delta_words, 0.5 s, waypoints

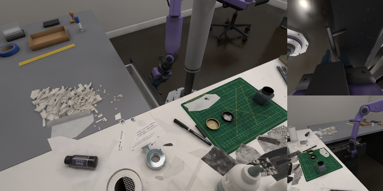R 8 658 652, -41 91 10, -86 -34 -38, 32. Camera 691, -6 75 66, 100 8 0

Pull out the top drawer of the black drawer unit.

R right 0 tipaway 0 close 32
